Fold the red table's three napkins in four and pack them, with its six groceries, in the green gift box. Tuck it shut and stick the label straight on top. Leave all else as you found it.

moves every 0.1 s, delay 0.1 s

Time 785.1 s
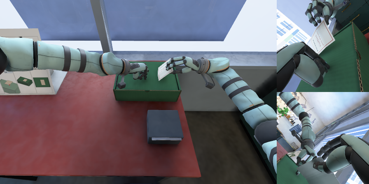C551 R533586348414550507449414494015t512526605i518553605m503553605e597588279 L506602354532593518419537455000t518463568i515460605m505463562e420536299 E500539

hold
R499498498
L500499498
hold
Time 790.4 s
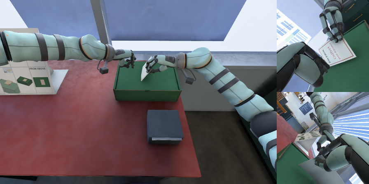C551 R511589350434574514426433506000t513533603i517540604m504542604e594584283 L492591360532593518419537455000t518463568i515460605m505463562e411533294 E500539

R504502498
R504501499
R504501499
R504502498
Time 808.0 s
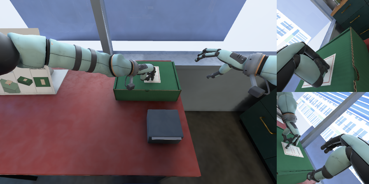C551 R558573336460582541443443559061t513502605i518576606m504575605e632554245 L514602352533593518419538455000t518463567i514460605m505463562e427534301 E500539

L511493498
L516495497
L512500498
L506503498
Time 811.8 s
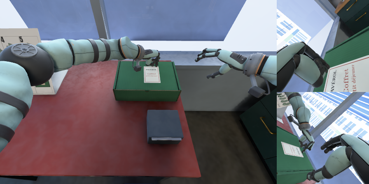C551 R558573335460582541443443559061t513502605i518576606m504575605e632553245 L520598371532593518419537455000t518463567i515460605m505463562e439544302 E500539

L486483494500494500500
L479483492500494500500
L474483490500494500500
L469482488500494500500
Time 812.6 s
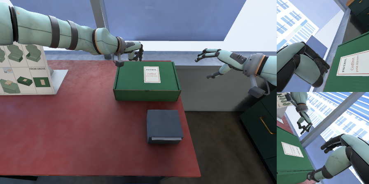C551 R558573335460582541443443559061t513502605i518576606m504575605e632553245 L499583363529593524428537441000t518463567i515460605m505463562e423519295 E500539

L465488486500494500500
L466489486500493501500
L468490487500492501500
L469491487499492500500
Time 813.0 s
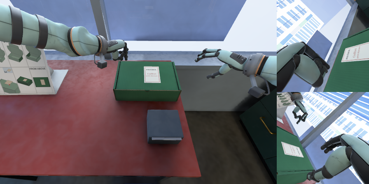C551 R558573335460582541443443559061t513502605i518576606m504575605e632553245 L484578358526593528435538434000t518463567i515460605m505463562e414509287 E500539

L468492486499492500500
L468492485500492501500e485488481
L468492485500492501500e484489480
L467493485500491501500e484491480
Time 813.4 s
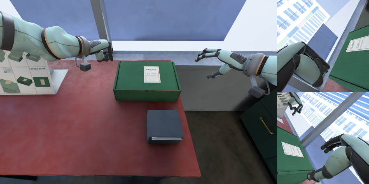C551 R558573335460582541443443559061t513502605i518576606m504575605e632553245 L470575352523593530444538426000t518463567i515460605m505463562e407502278 E500539

L467493485500491501500e482493479
L467494484500492500500e480497478
L468495484500492500500e476503478
L474496487499493501500e478507482
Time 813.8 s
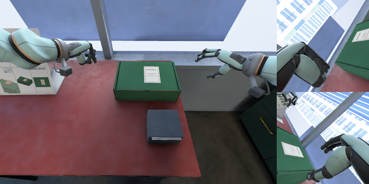C551 R558573336460582541443443559061t513502605i518576606m504575605e632554245 L457573346519593533453538420000t518463567i515460605m505463562e398499268 E500539

L481497490499495501500e484507487
L490499494e492505494
Le499502500
hold
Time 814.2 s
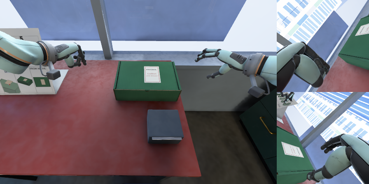C551 R559573336460582541443443559061t513502605i518576606m504575605e632554245 L449572342516593533459537417000t518463567i515460605m505463562e390502261 E500539

hold
hold
hold
L499498499
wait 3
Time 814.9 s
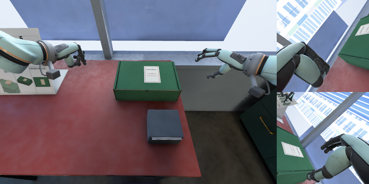C551 R559573336460582541443443559061t513502605i518576606m504575605e632553245 L449572342516593533459537417000t518463567i515460605m505463562e390502261 E500539

L499498499t500500507i499493502m500500504
Lt498507525i499477504m500499518
Lt496528536i500464503m499482536
Lt496543529i503459498m498454538
Lt497540515i504471496m499454526
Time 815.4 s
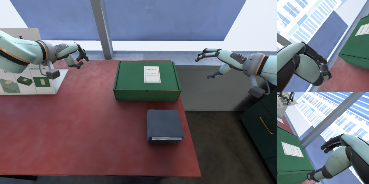C551 R559573335460582541443443559061t513502605i518576606m504575605e632553245 L449572342516593533459537417003t516468589i513441608m505462580e390502261 E500539

Lt498527502i504482496m500465509
Lm500481500
Lt500505498i501494498
Lm500495500
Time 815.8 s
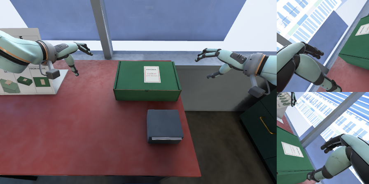C551 R559573335460582541443443559061t513502605i518576606m504575605e632553245 L449572342516593533459537417081t513509604i518415606m503414605e390502261 E500539

Lt500502500
hold
hold
hold
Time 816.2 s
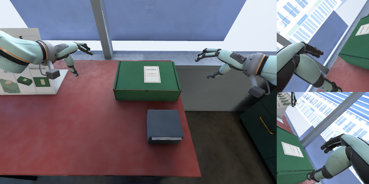C551 R559573335460582541443443559061t513502605i518576606m504575605e632553245 L449572342516593533459537417081t513511603i518413605m503410605e390502261 E500539

hold
hold
hold
hold
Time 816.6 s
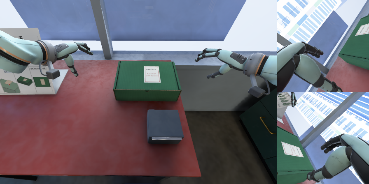C551 R559573335460582541443443559061t513502605i518576606m504575605e632553245 L449572342516593533459537417081t513511603i518413605m503410605e390502261 E500539

hold
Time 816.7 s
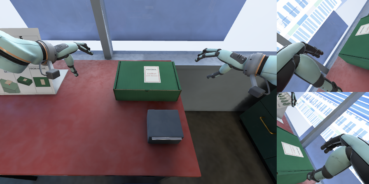C551 R559573335460582541443443559061t513502605i518576606m504575605e632553245 L449572342516593533459537417081t513511603i518413605m503410605e390502261 E500539

hold
hold
hold
hold
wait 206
done
